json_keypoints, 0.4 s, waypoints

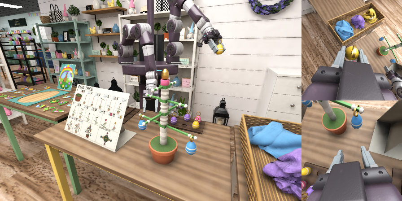R 494 26 905, 65 -1 -76, -1 -100 1, 57. L 353 412 1224, 68 30 -67, 41 -91 0, 40. Base. Camera 1261 77 1269, -93 -6 -36, -6 100 -1
{"right": {"points": [415.4, 27.6, 995.7, 494.0, 64.6, 904.5, 493.3, -12.0, 905.0]}, "left": {"points": [271.8, 376.3, 1305.0, 365.1, 384.9, 1224.3, 340.8, 439.3, 1224.0]}, "base": [0.0, 0.0, 0.000]}

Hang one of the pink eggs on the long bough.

{"right": {"points": [368.8, -2.0, 982.4, 424.2, 63.9, 890.4, 455.7, -6.0, 891.3]}, "left": {"points": [271.7, 376.1, 1305.0, 363.1, 389.0, 1224.4, 342.6, 434.9, 1224.1]}}
